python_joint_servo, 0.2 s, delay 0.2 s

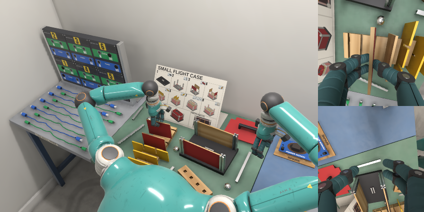R joints 145 88 -94 114 119 -96 -110, 427 -251 248, 0 0 -100, -97 26 0, 45, tips 0 -32 145, 12 30 147, -12 30 147. L joints 109 87 -65 121 -78 92 -112, 450 258 157, 9 1 -100, -99 -13 -9, 0, tips 0 9 145, 12 -8 146, -12 -8 146. Torso joints 387. Base. Camera -337 -371 1124, 60 47 -65, 52 -84 -12
right.servo_j([2.539, 1.527, -1.639, 1.984, 2.077, -1.670, -1.913])
right.gripper.move(0.045)
right.move_thumb(0.000, -0.032, 0.145)
right.move_index(0.012, 0.030, 0.147)
right.move_middle(-0.012, 0.030, 0.147)
left.servo_j([1.903, 1.519, -1.133, 2.106, -1.370, 1.613, -1.958])
left.gripper.move(0.000)
left.move_thumb(0.000, 0.009, 0.145)
left.move_index(0.012, -0.008, 0.146)
left.move_middle(-0.012, -0.008, 0.146)
torso.move(0.387)
base.move(0.000, 0.000, 0.000)

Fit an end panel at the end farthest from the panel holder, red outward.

left.servo_j([2.079, 1.283, -1.106, 1.982, -1.295, 1.769, -1.518])
left.move_thumb(0.000, -0.015, 0.130)
left.move_index(0.012, 0.011, 0.136)
left.move_middle(-0.012, 0.011, 0.137)
